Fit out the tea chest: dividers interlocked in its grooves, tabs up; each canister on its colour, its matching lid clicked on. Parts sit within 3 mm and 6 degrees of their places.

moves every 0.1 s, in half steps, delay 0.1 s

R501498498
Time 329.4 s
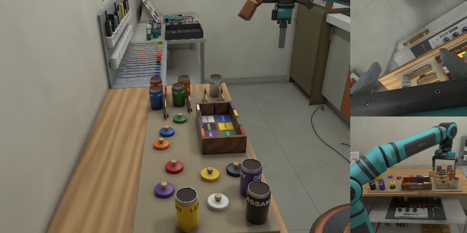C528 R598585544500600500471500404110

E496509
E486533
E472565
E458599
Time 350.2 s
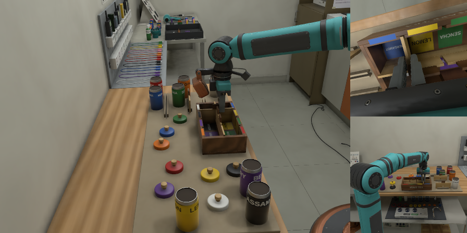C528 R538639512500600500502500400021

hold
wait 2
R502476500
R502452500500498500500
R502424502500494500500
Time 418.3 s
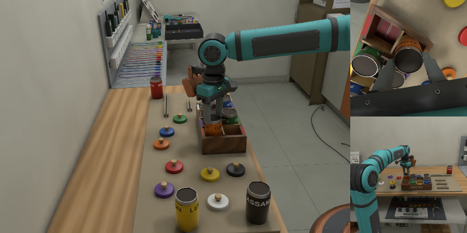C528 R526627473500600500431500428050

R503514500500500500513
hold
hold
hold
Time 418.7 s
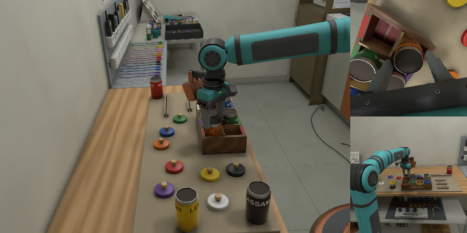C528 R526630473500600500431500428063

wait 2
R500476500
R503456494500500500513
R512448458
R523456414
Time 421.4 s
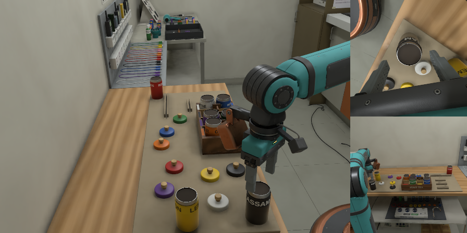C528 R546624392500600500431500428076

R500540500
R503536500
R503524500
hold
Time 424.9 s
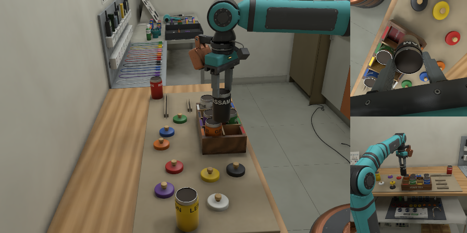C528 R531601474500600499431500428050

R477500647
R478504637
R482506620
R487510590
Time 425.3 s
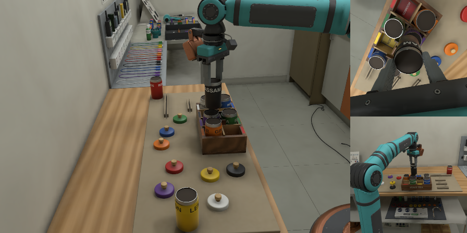C528 R527601494500600499431500428050

R492512561
R496510534
hold
hold
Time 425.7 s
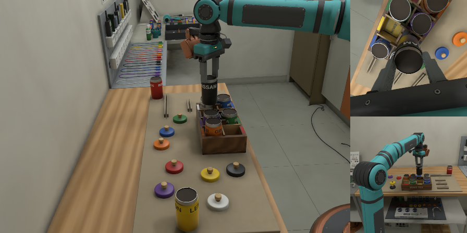C528 R526603504500600500431500428050

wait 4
R500496497
hold
hold
R501498499
hold
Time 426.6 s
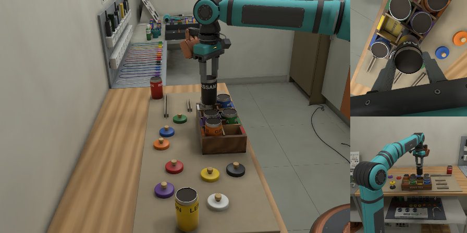C528 R526603504500600500431500428050

hold
R503510500
R503524500
R501534499
R501538499
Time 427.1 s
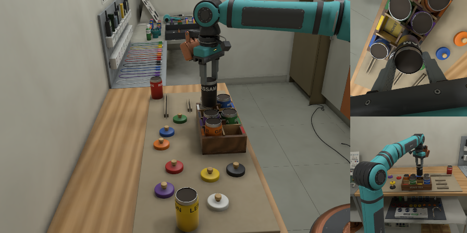C528 R526607504500600500431500428050

R503546497
R501552499
R501558499
R501562499
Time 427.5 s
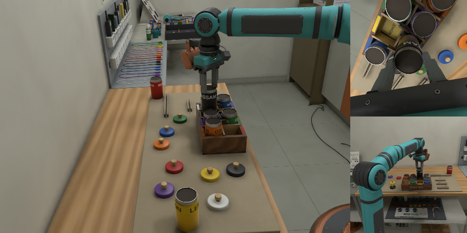C528 R526614504500600500431500428050

R503564500
R503562500
R503552500
R503540497
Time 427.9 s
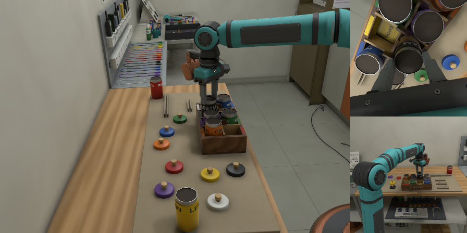C528 R526625504500600500431500428050

R501524499
R501514499501500501513
R501506499
hold
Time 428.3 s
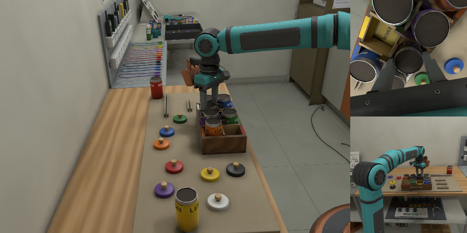C528 R526630504500600500431500428063

R501500499500500500500
hold
hold
R503476500
R498456504
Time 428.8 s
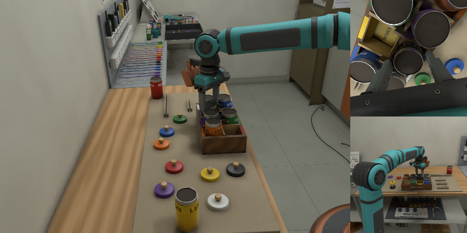C528 R526629504500600500431500428063

R484436526501500501500
R465430553501500501513
R446442582503500503500
R433460600503500503500
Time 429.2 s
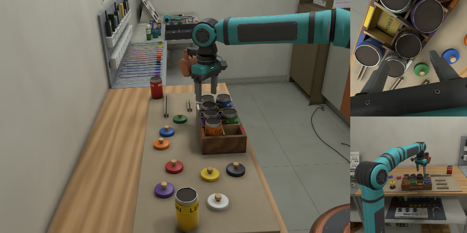C528 R521619511499600501431500428076

R427476609504500504500
R424486614504500504500
R422492616506500506500
R424496617
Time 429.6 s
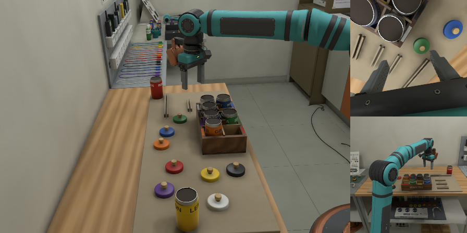C528 R508616529497600503431500428076

R424498617506500506500
R424498617
R422498616506500506500
R422500616
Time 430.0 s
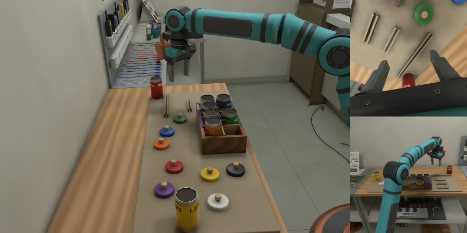C528 R497616546495600504431500428076

R422500615507500504500
R424502614
R424506614506500506500
R425512610
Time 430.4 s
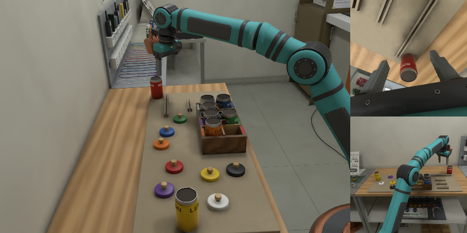C528 R484616565493599507431500427076

R434522599504500504500
R446532582504500504500
R465534553
R482532525
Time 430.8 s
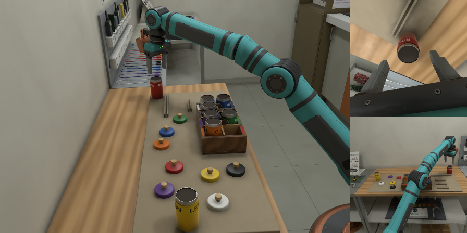C528 R473621583490599509431500428076

hold
R500510500
hold
hold
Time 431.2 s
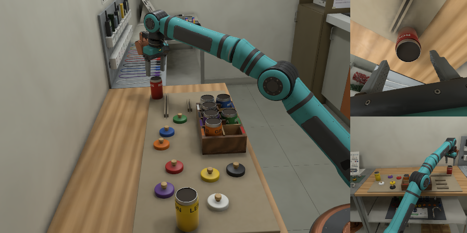C528 R472624584490599509431500428076

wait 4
R502496496
hold
hold
R502514496
R500530497
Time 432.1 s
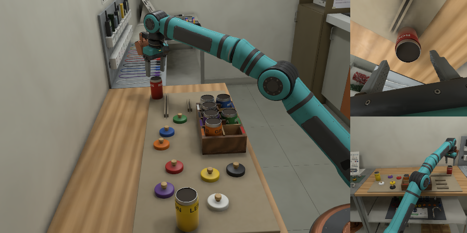C528 R472624584490599509431500428076

R500540497
R502536496
R502522496
hold
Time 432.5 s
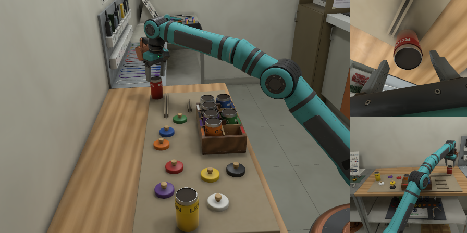C528 R471631584490599509431500427076

hold
R501498499500500500460
R503496497500500500460
R503496497501500499460
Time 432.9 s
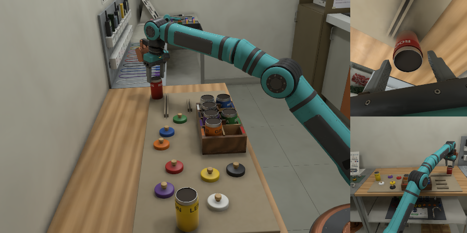C528 R471632584490599509431500427058

R503496497500500500460
R500496497500500500490
R501496499500500500490
R500496497500500500490
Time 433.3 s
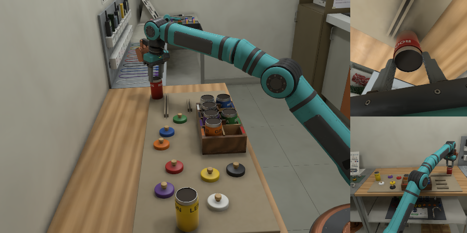C528 R471631584490599509431500428050

hold
hold
R503496497
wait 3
R503474497
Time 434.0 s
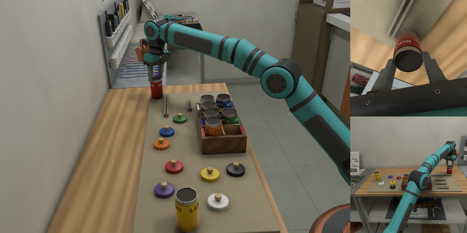C528 R471631584490599509431500428050

R503448494
R510412482
R522390465
R538382442
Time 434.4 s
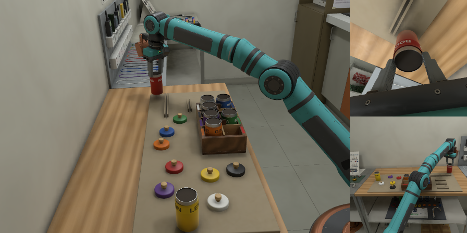C528 R473621582490599509431500428050

R551390421
R562408403
R571424391
R575440384
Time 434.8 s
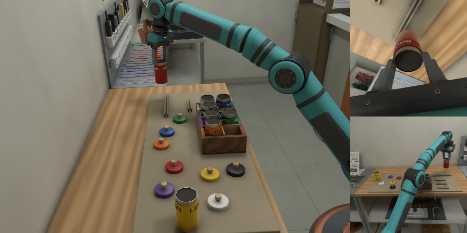C528 R480606570490599509431500428050

R578450379
R578460376
R581468376
R579474375
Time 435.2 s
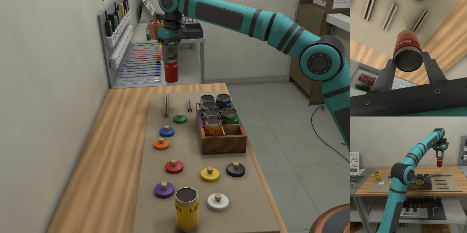C528 R494598548490599509431500428050

R582478375
R581482373
R581486373
R581488373
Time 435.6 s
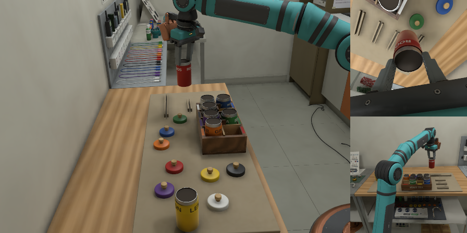C528 R507596528490599510431500428050

R582492375
R582494375
R582496375
R582498375
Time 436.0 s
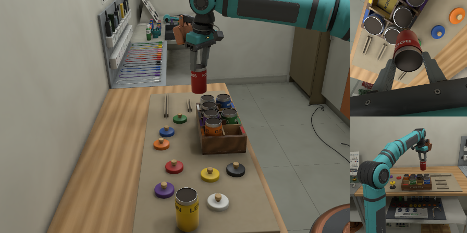C528 R518595510490599510431500428050

R582502375
R581506376
R579512377
R573520389
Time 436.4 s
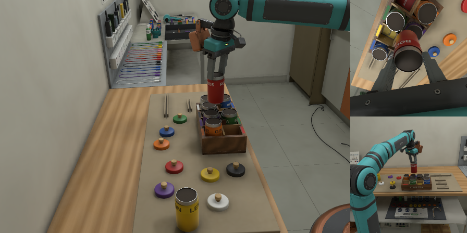C528 R531596489490599510431500428050

R563528404
R546532432
R528530460
R515520481
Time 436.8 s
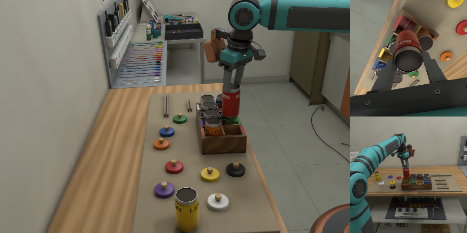C528 R541601474490599510431500428050

hold
hold
hold
hold
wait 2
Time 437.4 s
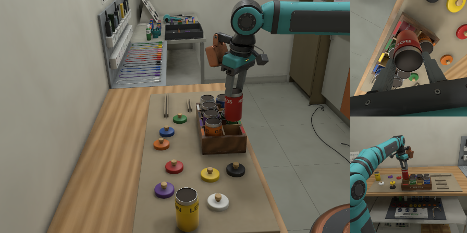C528 R542603473490599509431500428050

R503498503
hold
hold
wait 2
R503510500
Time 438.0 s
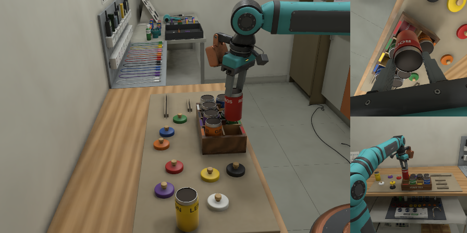C528 R542603473490599509431500428050

R503524500499500501500
R503536500
R503540500
R500546500
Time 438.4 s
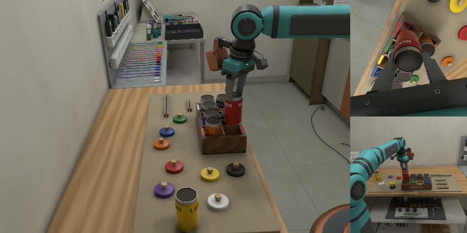C528 R542608473490599509431499428050

R501552499
R501558499
R503562500
R503564500
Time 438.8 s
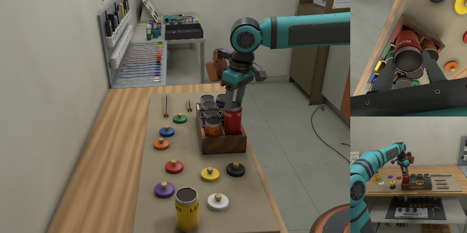C528 R542616473490599509431499428050

R503564500
R503552500
R503540500
R503524500
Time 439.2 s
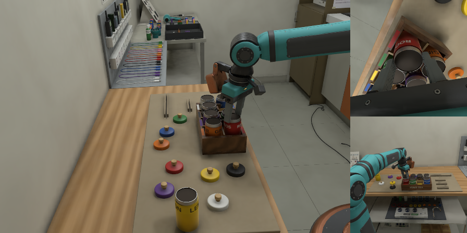C528 R542627473490599509431499428050

R501514499501500501513
hold
hold
hold
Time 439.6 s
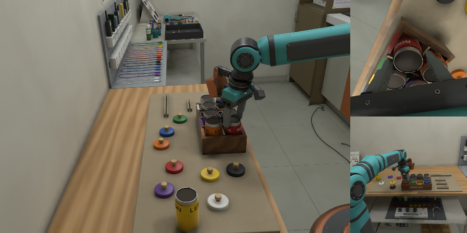C528 R542629473489599509431499428063

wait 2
R503476500
R499458493499500499513
R484450460
R465460423497500497500
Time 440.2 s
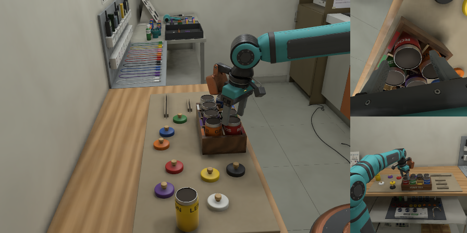C528 R542626473489599509431499428076

R450476390496500496500
R442488376496500496500
R441494371496500496500
R441496368496500496500
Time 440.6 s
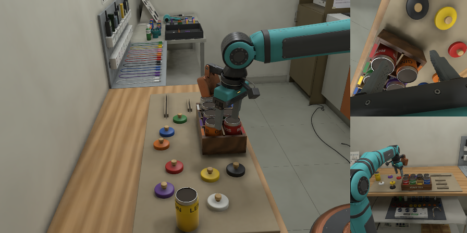C528 R534622456492599507431500428076

R441498368496500496500
R439498367493500496500
R441500368493500496500
R441500368493500496500
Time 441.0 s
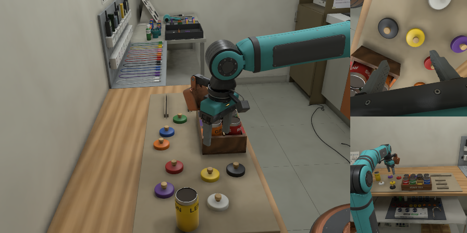C528 R523622434494600506431500428076

R441500368496500496500
R441498368496500496500
R441500368496500496500
R441502371493500496500
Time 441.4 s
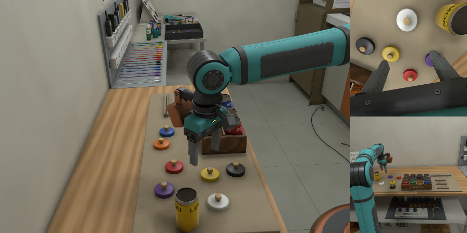C528 R512622410497600503431501428076

R446504383
R454506397494500497500
R467508421
R479510449
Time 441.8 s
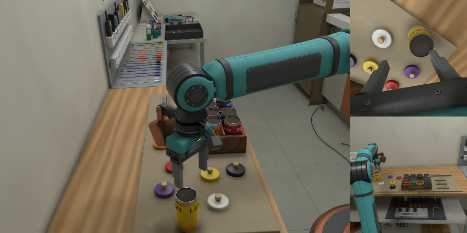C528 R504623392499600501431500428076

R489508471499500499500
hold
hold
hold
